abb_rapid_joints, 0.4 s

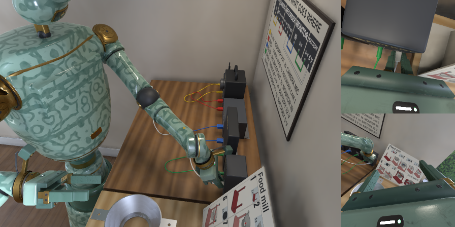R joints -16 41 23 143 -126 44 -58, 418 -273 1167, 87 49 -9, 44 -65 62, 110. L joints 55 -11 -32 42 22 -89 77, 644 68 895, 43 17 -89, 33 -94 -3, 16. Torso joints 395. Base. Camera 744 -469 1632, -38 69 -62, 89 46 -3
T_ROB_R: MoveAbsJ [-15.5,40.6,23.5,143.0,-126.1,43.8,-58.4], vmax, fine, tool0;
T_ROB_R: g_MoveTo 110.0;
T_ROB_L: MoveAbsJ [55.2,-11.3,-31.9,42.1,21.6,-88.7,77.3], vmax, fine, tool0;
T_ROB_L: g_MoveTo 15.8;
Set_torso [394.5];
Set_base [0.0,0.0,0.0];

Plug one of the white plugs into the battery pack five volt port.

T_ROB_L: MoveAbsJ [54.7,-11.3,-31.3,44.1,21.9,-90.8,77.7], vmax, fine, tool0;
T_ROB_L: g_MoveTo 30.8;
Set_base [-0.4,-0.1,0.0];
